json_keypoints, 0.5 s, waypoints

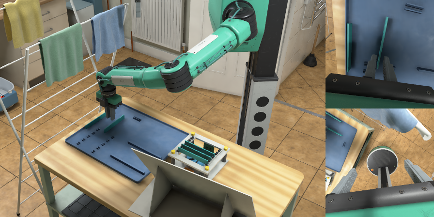R 500 -39 1297, 0 0 -100, 0 -100 0, 110. L 639 290 929, 0 0 -100, -77 64 0, 16. Base. Camera 503 1781 2018, -5 -82 -58, -100 6 1
{"right": {"points": [500.2, -39.3, 1416.7, 500.0, 25.5, 1296.6, 500.0, -104.5, 1296.8]}, "left": {"points": [639.3, 289.6, 1048.5, 625.2, 301.0, 928.5, 652.9, 278.2, 928.5]}, "base": [0.0, 0.0, 0.000]}

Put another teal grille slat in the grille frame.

{"right": {"points": [499.7, -38.9, 1417.0, 499.6, 26.0, 1296.9, 499.5, -104.0, 1297.0]}, "left": {"points": [633.9, 285.9, 1007.6, 620.0, 297.1, 887.6, 647.7, 274.3, 887.6]}}
